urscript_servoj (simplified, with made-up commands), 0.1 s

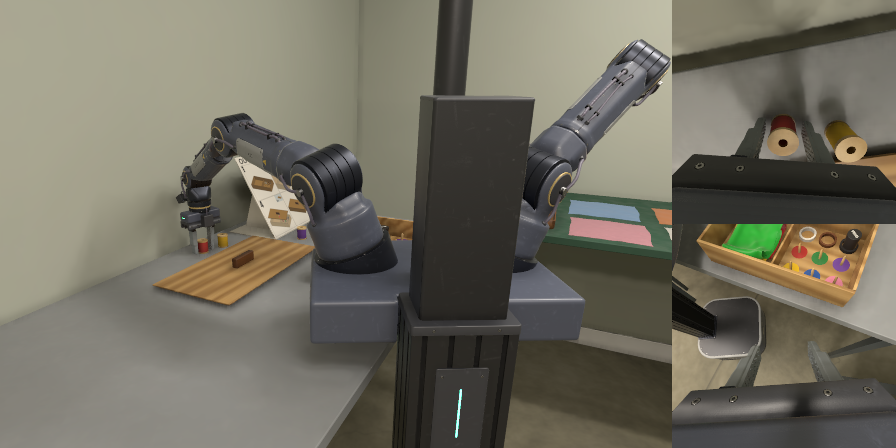R joints 54 35 31 94 -4 62 -115, 427 -320 170, 0 59 -81, 100 0 0, 60. L joints 36 68 -8 38 -9 62 12, 541 579 15, 0 0 -100, 73 -68 0, 46. Torso joints 580. Base. Camera -803 212 510, 95 -3 -30, -3 -100 1
right: servoj([0.9435, 0.6095, 0.5461, 1.6458, -0.0624, 1.0857, -2.0038])
right: rq_move(115)
left: servoj([0.6326, 1.1888, -0.1441, 0.6559, -0.1588, 1.0803, 0.2110])
left: rq_move(148)
set_torso([0.580])
set_base([0.000, 0.000, 0.0000])

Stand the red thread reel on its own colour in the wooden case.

left: rq_move(162)
set_base([0.000, 0.000, -0.0001])
